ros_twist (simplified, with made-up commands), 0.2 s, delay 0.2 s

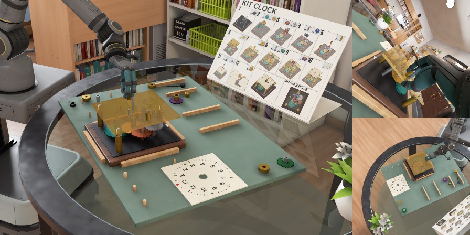R 543 -101 107, 25 -45 -86, 66 -56 49, 20, tips 13 23 104, 20 58 106, 4 52 105. Base. Camera 1066 -1062 649, -32 81 -49, 92 38 3

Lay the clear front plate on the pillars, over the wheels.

twist: {linear: {x: 0.001, y: -0.007, z: 0.000}, angular: {x: 0.00, y: 0.00, z: 0.00}}
gripper: {position: 0.005}
thumb: {thumb_x: 0.000, thumb_y: -0.006, thumb_z: 0.000}
index: {index_x: -0.001, index_y: -0.002, index_z: -0.005}
middle: {middle_x: 0.000, middle_y: 0.000, middle_z: 0.000}
cmd_vel: {linear: {x: 0.000, y: 0.000}, angular: {z: 0.00}}
